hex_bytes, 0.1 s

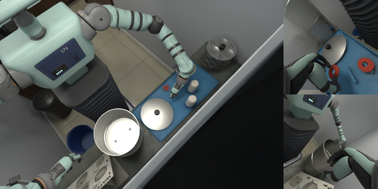R -295 610 -28, 0 100 0, 60 0 80, 24, tips 13 21 104, 18 58 105, 3 58 106. L 139 928 360, 8 100 -4, 57 -1 82, 19, tips 14 -17 91, 14 -60 92, 5 -38 53. Base. Camera 989, -7 93 36, 100 7 0

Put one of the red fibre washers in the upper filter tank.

800800800800800800B3980080080080080080080080080081074270680C81489FF3B80080080080380E7F4800800800800800800
